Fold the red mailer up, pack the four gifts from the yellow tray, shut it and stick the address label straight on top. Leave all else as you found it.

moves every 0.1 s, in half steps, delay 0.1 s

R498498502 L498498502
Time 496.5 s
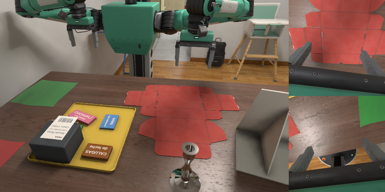C532 R428568470500600500403500526110e349528516 L546574418500600500404500526110e610533485

B501500504
B502501515
B504502530
L504498502 B507502543
B509503555
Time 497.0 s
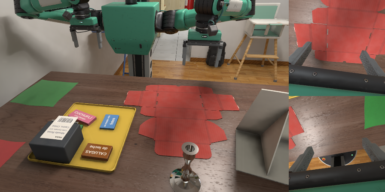C532 R436568465500600500402500519110e352528509 L556574421500600500402500520110e614533490

R500500502 B510504563
B510504569
B511504572
B511504570
B510504564
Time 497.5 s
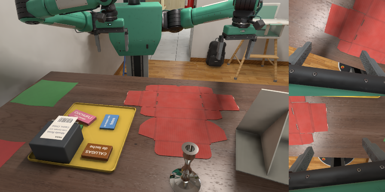C532 R468568452500600500400500494110e375528474 L596574439500600500400500495110e634533520

B508504556
B507503546
B505502532
B502501518
hold
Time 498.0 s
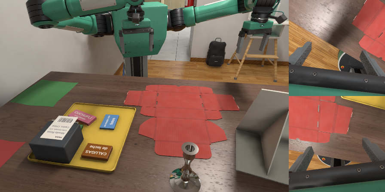C532 R492568447500600500403500477110e399528451 L620574457500600500403500477110e644533546

hold
hold
hold
L466510473500510500500
L433518444500520500500
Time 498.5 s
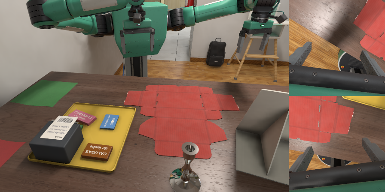C532 R492568447500600500403500476110e400528450 L619574457500600500402500478110e644533547

L420522433500522500500
L424522435500522500500e465488421
L425522437498522500500e459488418
L425522437498522500500e457494420
L424522435498522500500e453500419
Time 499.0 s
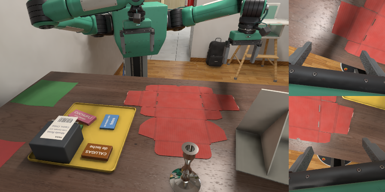C532 R492568447500600500403500476110e400528450 L598581438500600501400500499110e636530527

L429522437498520500500e451502423
L457512464500512500500
hold
L500496504
L500496504498500500500
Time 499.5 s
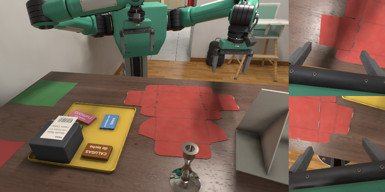C532 R492568447500600500403500476110e400528450 L586585428500600501401500511110e627530512

L500498500
R500500502 L500498500
R505500509502502496500
R511502515507506493500
R518504520511508489500e498508498
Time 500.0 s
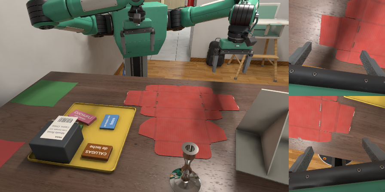C532 R493568448502600501403502478110e400528450 L586585428500600500401500512110e627530512

R526506526515510485500e498508498
R531504535520514482500e498514496
R537502539524518480500e499520494
R544498546530522477500e499522494
R548492550534524475500e496520496
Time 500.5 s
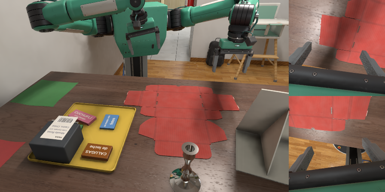C532 R502570457519597518402520493110e399531449 L586585428500600500401500512110e627530513

R551486553540528476500e492522495
R555476553548534474500e497530494
R557464553554538475500e495534493
R558456547560540475500e492530495
R559444539566542478500e492530495
